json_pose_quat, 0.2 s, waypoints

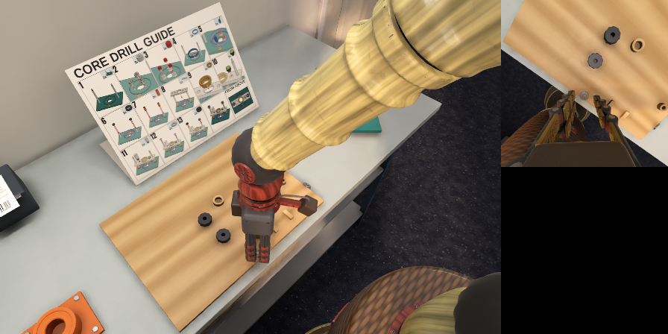R 390 70 54, 0 0 -100, 64 -77 0, 39. Camera 170 294 700, 46 -42 -78, -69 -72 -1
{"arm": {"position": [0.390, 0.070, 0.054], "rotation": [0.001, 0.941, 0.337, -0.001], "gripper": 0.039}}

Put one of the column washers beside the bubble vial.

{"arm": {"position": [0.390, 0.070, 0.037]}}
